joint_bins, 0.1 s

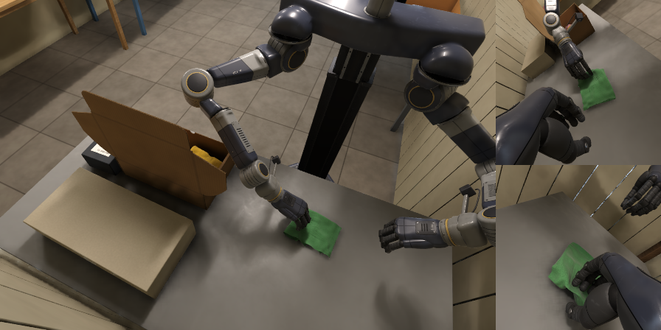R joints 36 79 -118 89 130 -29 -71, 420 -10 804, 0 19 -98, 0 98 19, 26, tips 15 26 124, 21 67 126, 4 67 125, -13 67 122, -28 69 109. L joints 65 67 -69 89 100 -92 -61, 444 254 943, 0 0 -100, -10 100 0, 24, tips 15 -27 124, 21 -66 126, 4 -67 125, -13 -67 121, -27 -69 110. Torso joints 549. Base. Camera 858 -24 1642, -55 -21 -81, -40 92 4

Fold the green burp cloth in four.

126 134 125 129 126 128 134 68 128 128 128 128 128 128 128 128 128 128 128 128 128 128 128 128 128 128 128 128 128 128 65 128 128 128 128 128 128 128 128 128 128 128 128 128 128 128 128 128 128 128
